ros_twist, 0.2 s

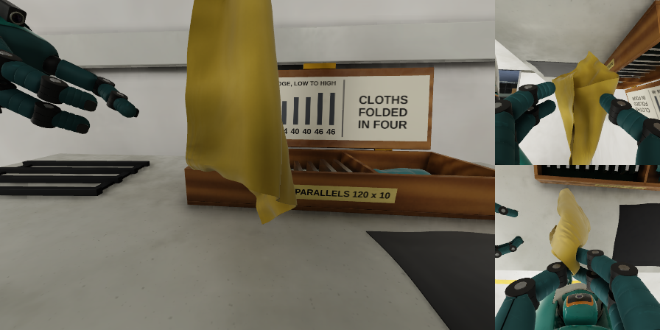R 400 25 344, 0 -3 -100, 9 -100 3, 0, tips 0 -9 146, 12 2 148, -12 0 147. L 405 178 174, 1 -85 -53, 100 1 1, 49, tips 0 34 146, 12 -32 147, -12 -32 146. Base. Head 5 16. Camera 197 8 175, 96 8 -28, 9 -100 0

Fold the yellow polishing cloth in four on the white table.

right_twist: {linear: {x: 0.000, y: 0.000, z: 0.000}, angular: {x: 0.00, y: 0.00, z: 0.00}}
right_gripper: {position: 0.001}
right_thumb: {thumb_x: 0.000, thumb_y: 0.000, thumb_z: 0.000}
right_index: {index_x: 0.000, index_y: 0.000, index_z: 0.000}
right_middle: {middle_x: 0.000, middle_y: 0.000, middle_z: 0.000}
left_twist: {linear: {x: -0.005, y: 0.004, z: 0.000}, angular: {x: 0.00, y: 0.00, z: 0.00}}
left_gripper: {position: 0.049}
left_thumb: {thumb_x: 0.000, thumb_y: 0.000, thumb_z: 0.000}
left_index: {index_x: 0.000, index_y: 0.000, index_z: 0.000}
left_middle: {middle_x: 0.000, middle_y: 0.000, middle_z: 0.000}
cmd_vel: {linear: {x: 0.000, y: 0.000}, angular: {z: 0.00}}
head: {pan: 0.00, tilt: 0.00}
